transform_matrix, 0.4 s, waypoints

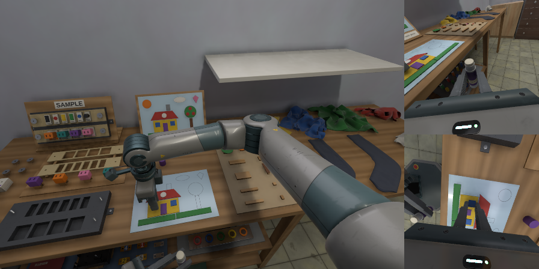R 492 80 826, 0 0 -100, 100 -2 0, 21. L 321 2 775, 42 -80 -42, -88 -47 0, 27. Base. Head -12 39. Camera 139 -16 1405, 76 -16 -63, -21 -98 0
right matrix: 0.016 1.000 0.000 0.492 1.000 -0.016 0.003 0.080 0.003 0.000 -1.000 0.826; gripper: 0.021
left matrix: 0.198 -0.884 0.423 0.321 -0.372 -0.468 -0.802 0.002 0.907 0.002 -0.422 0.775; gripper: 0.027
base: 0.000 0.000 0.000
head: -0.208 0.680

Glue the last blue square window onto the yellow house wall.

right matrix: 0.016 1.000 0.000 0.491 1.000 -0.016 0.003 0.079 0.003 0.000 -1.000 0.818; gripper: 0.013
left matrix: 0.198 -0.884 0.423 0.321 -0.374 -0.468 -0.801 0.002 0.906 0.001 -0.423 0.775; gripper: 0.000
